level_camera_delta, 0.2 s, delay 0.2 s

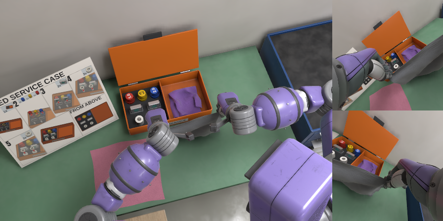R 164 1087 481, 0 100 3, -13 -3 99, 0, tips 14 42 126, 25 50 126, 7 52 126, -10 43 56. L -45 1088 429, -1 100 3, 24 3 -97, 0, tips 15 -40 125, 22 -49 125, 4 -47 125, -12 -47 121. Base. Camera 1300, -2 91 41, 100 3 0

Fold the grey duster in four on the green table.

R506510477499497499500t503522492i496491497m499491496r500500500 L505510476499500500501t502482493i498512495m501505498r500500500 B500500500
